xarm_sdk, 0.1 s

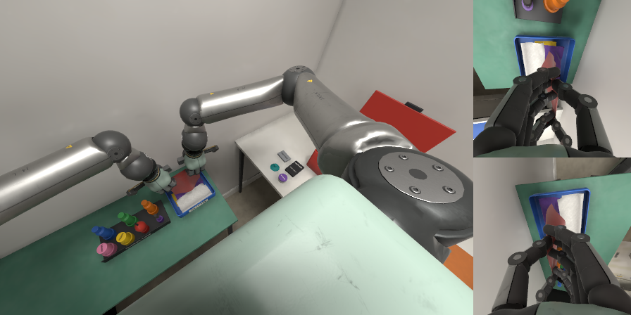R 521 -94 209, 24 13 -96, -97 2 -24, 0, tips 0 -8 146, 23 -4 144, 0 7 149, -23 -3 145. L 517 18 206, 24 -12 -96, 97 4 23, 0, tips 0 8 145, 23 3 145, 0 -8 149, -23 4 145. Base. Camera 117 -41 810, 48 -32 -82, -55 -83 0
right.set_servo_cartesian([521.4, -93.7, 208.6, -166.1, 7.6, -89.2])
right.set_gripper_position(0)
right.move_thumb(0.0, -8.0, 145.7)
right.move_index(23.0, -4.3, 144.4)
right.move_middle(0.0, 7.4, 148.5)
right.move_ring(-23.0, -2.7, 145.3)
left.set_servo_cartesian([516.6, 18.4, 205.9, 166.4, 7.0, 90.8])
left.set_gripper_position(0)
left.move_thumb(0.0, 8.2, 144.9)
left.move_index(23.0, 2.9, 144.8)
left.move_middle(0.0, -7.5, 148.6)
left.move_ring(-23.0, 3.7, 145.0)
base.move(0.0, 0.0, 0.0)

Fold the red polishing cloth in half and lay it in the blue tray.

right.set_servo_cartesian([536.0, -91.2, 212.3, -166.5, 7.2, -89.3])
right.move_thumb(0.0, 3.4, 140.2)
right.move_index(23.0, -4.0, 144.5)
right.move_middle(0.0, -2.7, 144.6)
right.move_ring(-23.0, -3.6, 144.9)
left.set_servo_cartesian([531.0, 20.1, 209.2, 166.9, 6.7, 90.9])
left.move_thumb(0.0, 0.2, 141.4)
left.move_index(23.0, 3.0, 144.8)
left.move_middle(0.0, 2.4, 144.4)
left.move_ring(-23.0, 4.1, 145.1)
base.move(0.0, 0.1, 0.0)
